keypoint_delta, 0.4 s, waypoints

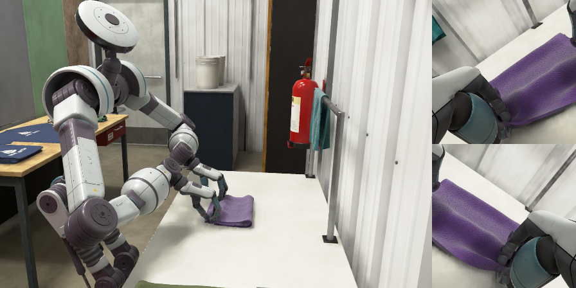R -26 682 1414, 21 98 -2, 97 -21 -12, 0, tips 24 51 150, 31 73 154, 6 71 153. L 3 682 1608, 20 98 -3, -97 20 13, 0, tips 23 -53 150, 30 -71 153, 6 -70 152. Base. Camera 1502, 0 26 97, 100 0 0

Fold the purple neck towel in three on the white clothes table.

R501500501506499498497500499t501525489i499480492m500493497 L502500500499501500499501500t503477490i499520492m501508497
